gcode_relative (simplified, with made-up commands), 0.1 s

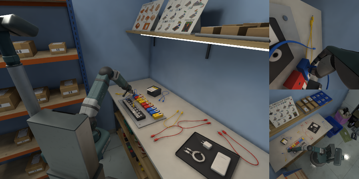R 777 -81 61, 41 -55 -73, 79 62 -2, 1, tips 15 36 124, 16 58 125, 6 45 62. Base. Camera -438 -438 742, 86 25 -45, 26 -96 -3

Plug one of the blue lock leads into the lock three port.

G91 G1 X-1.6 Y1.2 Z-0.5 A0.0 B0.0 C0.0 S0.6
